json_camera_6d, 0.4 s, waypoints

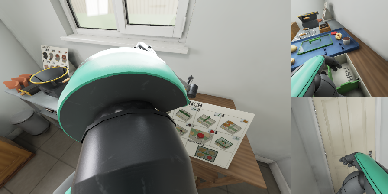R 490 160 -55, 58 4 81, 80 13 -58, 96, tips 15 -12 123, 21 106 124, 4 106 125, -13 107 122, -28 104 102. L 186 -9 750, 9 34 94, 94 28 -19, 74, tips 15 -2 125, 24 -91 126, 7 -91 125, -10 -41 66, -21 -39 60. Base. Head 79 44. Camera 1459, -1 -72 -70
{"right": {"position": [0.490, 0.160, -0.055], "rotation": [0.129, -0.990, -0.049, 0.804, 0.133, -0.579], "gripper": 0.096, "thumb": [0.015, -0.012, 0.123], "index": [0.021, 0.106, 0.124], "middle": [0.004, 0.106, 0.125], "ring": [-0.013, 0.107, 0.122], "little": [-0.028, 0.104, 0.102]}, "left": {"position": [0.186, -0.009, 0.750], "rotation": [0.324, -0.899, 0.293, 0.942, 0.277, -0.192], "gripper": 0.074, "thumb": [0.015, -0.002, 0.125], "index": [0.024, -0.091, 0.126], "middle": [0.007, -0.091, 0.125], "ring": [-0.010, -0.041, 0.066], "little": [-0.021, -0.039, 0.060]}, "base": [0.000, 0.000, 0.000], "head": [1.376, 0.768]}

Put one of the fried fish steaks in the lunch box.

{"right": {"position": [0.489, 0.160, -0.055], "rotation": [0.129, -0.990, -0.049, 0.804, 0.133, -0.579], "gripper": 0.096, "thumb": [0.015, -0.012, 0.123], "index": [0.021, 0.106, 0.124], "middle": [0.004, 0.106, 0.125], "ring": [-0.013, 0.107, 0.122], "little": [-0.028, 0.104, 0.102]}, "left": {"position": [0.154, -0.050, 0.751], "rotation": [0.514, -0.801, 0.307, 0.845, 0.409, -0.345], "gripper": 0.074, "thumb": [0.015, -0.002, 0.125], "index": [0.024, -0.091, 0.126], "middle": [0.007, -0.091, 0.125], "ring": [-0.010, -0.041, 0.065], "little": [-0.021, -0.039, 0.060]}, "base": [0.000, 0.000, 0.000], "head": [1.376, 0.768]}
